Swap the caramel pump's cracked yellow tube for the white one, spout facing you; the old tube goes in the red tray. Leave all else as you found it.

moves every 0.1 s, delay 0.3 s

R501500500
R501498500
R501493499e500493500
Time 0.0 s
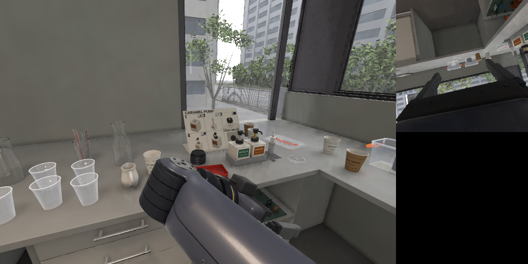C518 R535561319578550537455504589110e546532234 E526518

R501485499e500485500
R501479499e500480500
R501475500e500479500
R501474500e500479500
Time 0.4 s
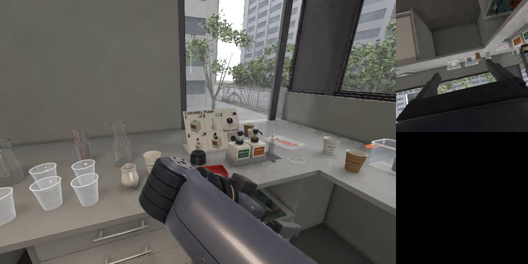C518 R535561318578550537455504589110e546532234 E526518

R501477500e500479500
R501479500e500479500
R501481499e500479500
R501479499e500479500
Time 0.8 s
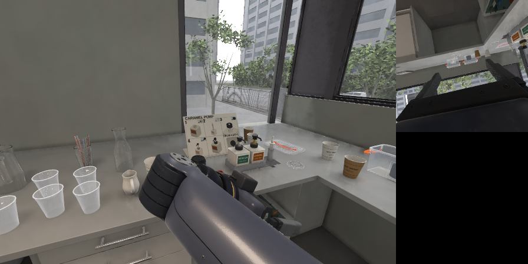C518 R535559319578550537455504589110e546532234 E526518

R501479499e500479500
R501479500e500479500
R501479500e500479500
R501479500e500479500
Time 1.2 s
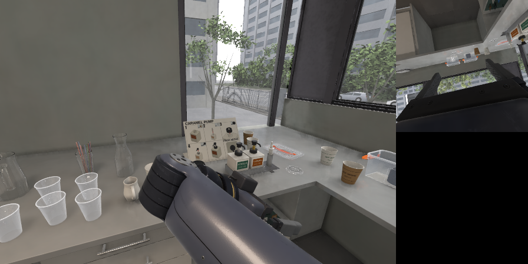C518 R535560318578550537455504589110e546532234 E526518

R501481499e500479500
R501487499e500481500
R501493500e500489500
hold
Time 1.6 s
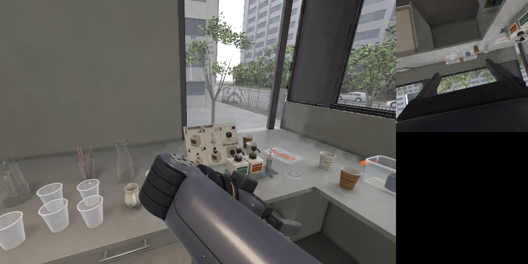C518 R535560319578550537455504589110e546532234 E526518

hold
hold
hold
B501500501
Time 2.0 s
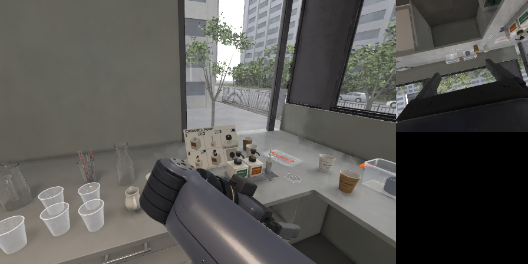C518 R535561319578550537455504589110e546532234 E526518

B506498504
B513495509
B522492514
B530490520
B537488525
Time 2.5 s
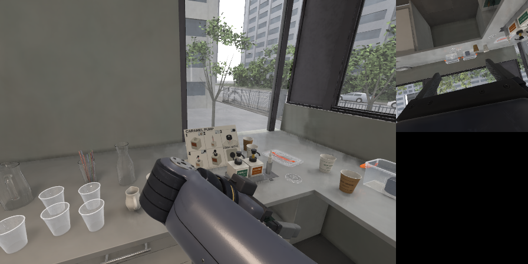C518 R535561319578550537455504589110e547532235 E526518

B543486529
B549484533
B555482536
B560481540
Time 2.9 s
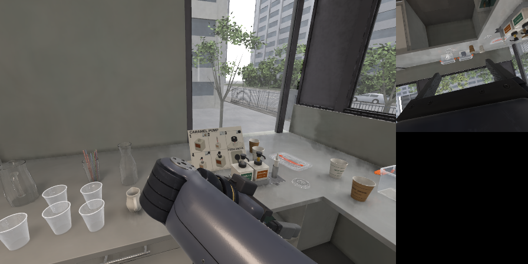C518 R535561319578550537455504589110e548532236 E526518

B563480542
B564480543
B567479545
B566479544
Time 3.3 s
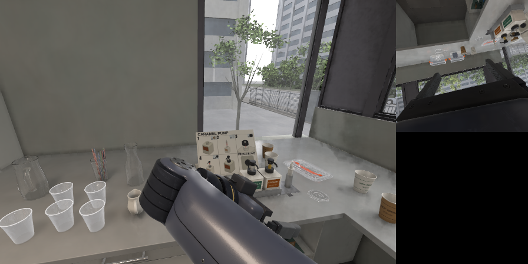C518 R535561319578550537455504589110e546532234 E526518

B567479545
R501500500 B564480543
B564480543
B558481539
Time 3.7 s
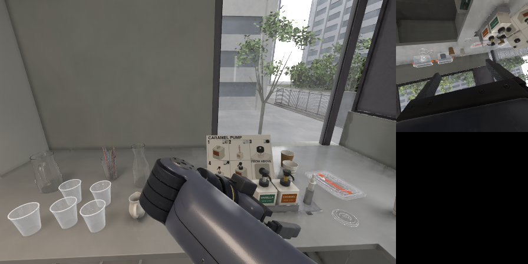C518 R535561319578550537455504589110e548532236 E526518

B555482537
B549484532
B543486528
B536488525
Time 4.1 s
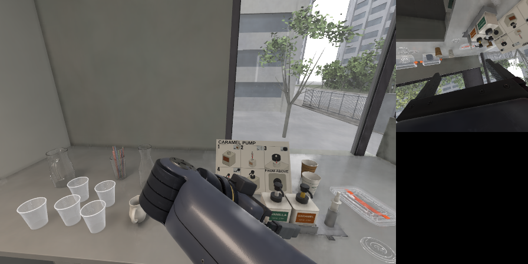C518 R535561319578550537455504589110e547532236 E526518

B529491520
B522493514
B514495509
hold
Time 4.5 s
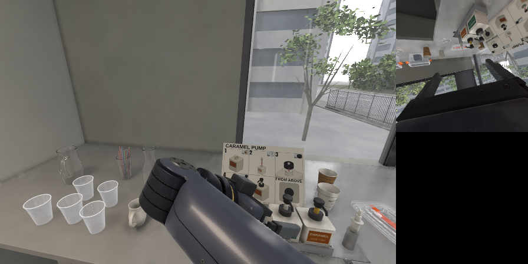C518 R535561319578550537455504589110e546532235 E526518

hold
hold
hold
hold
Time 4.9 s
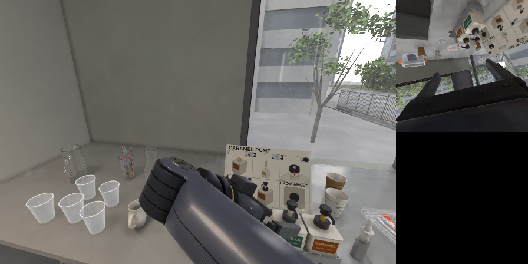C518 R535561319578550537455504589110e545532233 E526518

E493504
E470518
E438537
E407556
E390566
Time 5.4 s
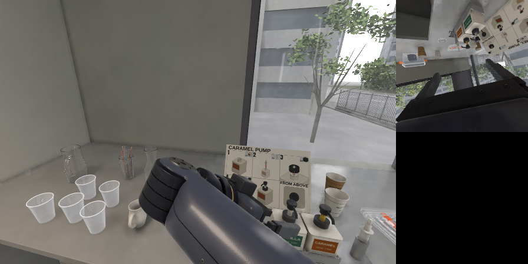C518 R534561319578550538454504589110e546532234 E526518

E393564
E416551
E450530
hold
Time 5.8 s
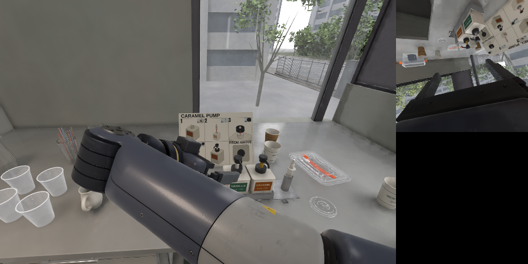C530 R501556327561550561427504569110e540527251 E507530

hold
hold
hold
hold
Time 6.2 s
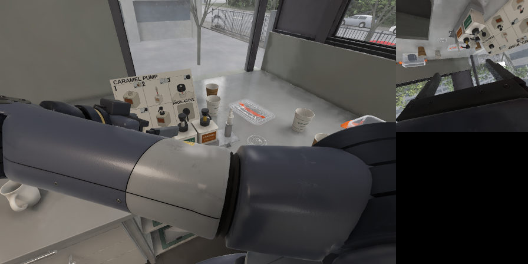C540 R472552326541550576411504545110e531523265 E490540

hold
R503501503500502502500
R504502506500503505497
R506505510500506509500
R509507513501509513497
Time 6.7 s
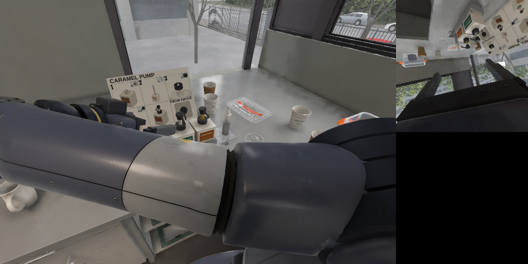C540 R471552326541550577411504545110e531523265 E490540

R511508516501510515500
R511508516500510515500
R510507516500510515500
R510507517501511515496
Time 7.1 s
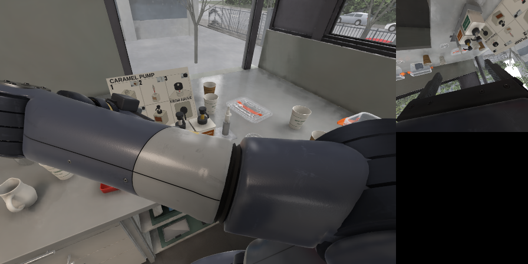C540 R475555332540557572418488556105e532523264 E490540

R510508517501511515500
R510508517501510516500
R510508517501510516500
R510508517500511515496
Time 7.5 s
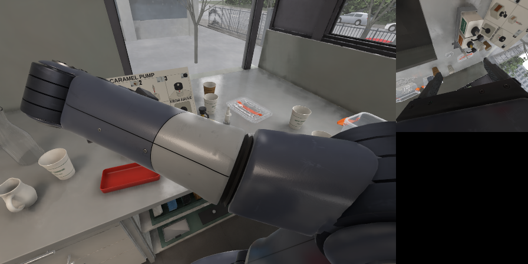C540 R478558339538564566431472567101e533523264 E490540

R509508516500510515500
R509507516501510515500
R510507516501511515500
R509508517501511515495
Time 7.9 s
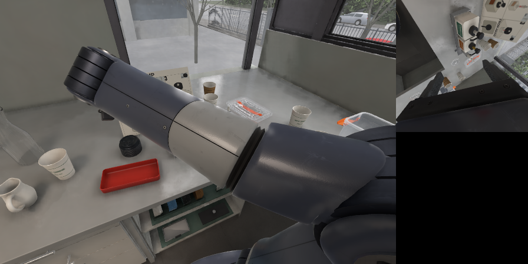C540 R482562346532572561451458576097e533523263 E490540

R509508517501510515500
R509507517501510516500
R509507517501510516500
R509507517500510515496
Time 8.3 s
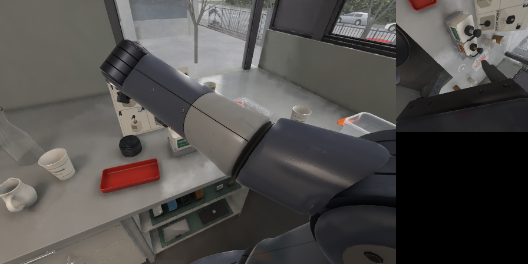C540 R486566354524579557478447582092e533523262 E490540

R509507517500510515500
R509506518501511515500
R509507518501511515500
R508507517501510515496
